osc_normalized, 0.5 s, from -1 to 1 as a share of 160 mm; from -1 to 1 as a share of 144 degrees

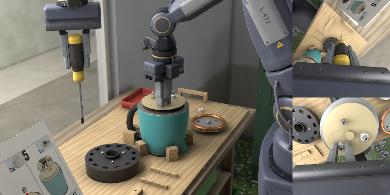R 471 21 182, 0 0 -100, -35 -94 0, 17. L 518 336 379, -1 0 -100, 82 57 -1, 29. Base. Camera -36 1041 652, 45 -81 -38, -88 -48 -2

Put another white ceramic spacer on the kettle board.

[-0.003, -0.024, 0.191, 0.000, 0.000, 0.000, 0.80, 0.000, 0.000, 0.000, 0.000, 0.000, 0.000, 1.00, 0.000, 0.000, 0.000]
